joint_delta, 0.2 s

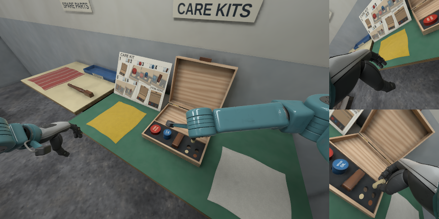R joints 92 30 -97 122 48 -104 120, 461 -129 911, 0 0 -100, 87 -50 0, 9, tips 16 34 124, 24 58 126, 7 57 125. L joints 76 92 -78 137 52 -58 57, 409 350 933, 0 0 -100, -100 0 0, 61, tips 15 -9 124, 24 -85 125, 6 -85 125. Torso joints 275. Base. Head 0 43. Camera 164 0 1336, 74 0 -68, 0 -100 0

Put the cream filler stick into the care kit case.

R473474485481473504518491t503522492i497487495m499490495 L500500500500500500500501t500500500i500500500m501500500 E500500
